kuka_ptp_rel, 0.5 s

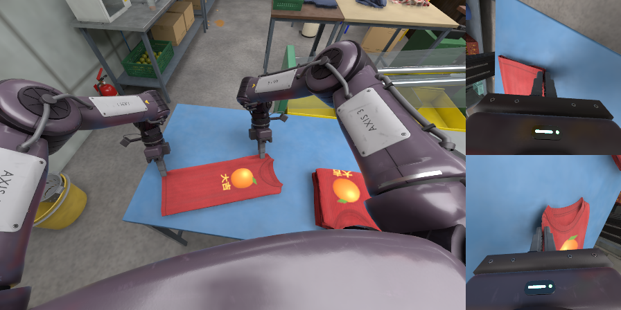R joints 95 11 -145 57 -69 54 40, 490 -216 26, -50 1 -87, -87 1 50, 4. L joints 95 4 -146 55 -67 58 -136, 494 171 26, -50 1 -86, 86 -2 -50, 3. Torso joints 724. Base. Camera 127 -16 622, 54 -12 -83, -22 -98 0

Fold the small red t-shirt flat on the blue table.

R: PTP_REL {A1 -1.03, A2 -1.34, A3 -1.12, A4 -2.44, A5 0.23, A6 1.40, A7 -0.65}
R: GRIP(0.7)
L: PTP_REL {A1 -1.81, A2 -1.19, A3 -0.05, A4 -3.68, A5 -2.10, A6 0.64, A7 -2.62}
L: GRIP(0.0)
